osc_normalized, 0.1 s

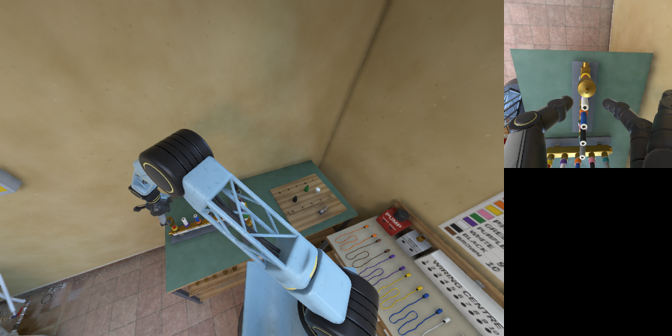R 434 693 253, 5 2 -100, 93 37 5, 52, tips 0 -39 176, 30 124 158, 0 37 178, -30 125 157. Base. Head 3 47. Camera 20 209 1104, 68 4 -73, 5 -100 0

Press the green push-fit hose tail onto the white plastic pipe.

[0.051, -0.109, 0.126, 0.000, 0.000, 0.000, 0.31, 0.000, 0.000, 0.000, 0.000, 0.000, 0.000, 0.000, 0.000, 0.000, 0.000, 0.000, 0.000, 0.000, 0.000, 0.000, 0.000, 0.000]
